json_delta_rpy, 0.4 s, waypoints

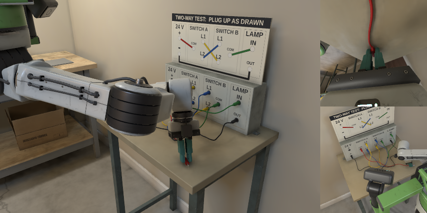R 739 -234 17, -17 -31 -94, 88 -47 0, 12. Base. Camera 249 -712 499, 58 71 -40, 77 -63 -2

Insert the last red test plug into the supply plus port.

{"arm": {"position": {"x": 2.7, "y": 4.9, "z": 12.6}, "rotation": {"roll": 0.0, "pitch": 0.0, "yaw": 2.8}, "grip": 0.00}, "base": {"forward": -0.1, "left": 0.0, "turn_left": 0.0}}
